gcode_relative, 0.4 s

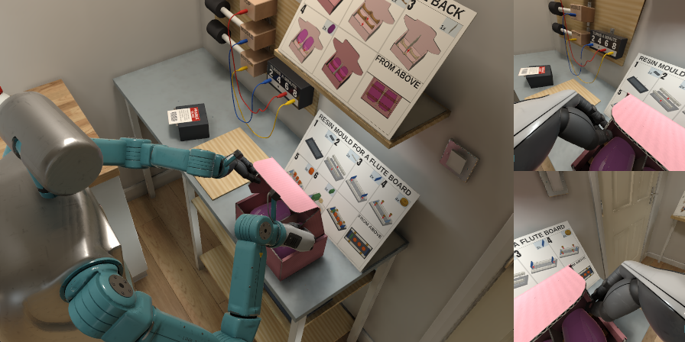R 575 -212 198, 52 49 -70, 47 -85 -24, 1, tips 20 33 125, 20 50 126, 4 48 124. L 577 10 198, 53 -49 -69, -48 -85 24, 2, tips 19 -36 124, 22 -54 126, 4 -51 125. Base. Camera 75 -705 1204, 39 55 -74, 83 -56 2

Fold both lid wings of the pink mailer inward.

T1 G91 G1 X-20.9 Y-0.6 Z-33.7 A1.0 B-14.7 C-4.0 S0.0
T2 G91 G1 X-20.4 Y-0.4 Z-33.8 A-1.0 B-14.8 C3.9 S0.0
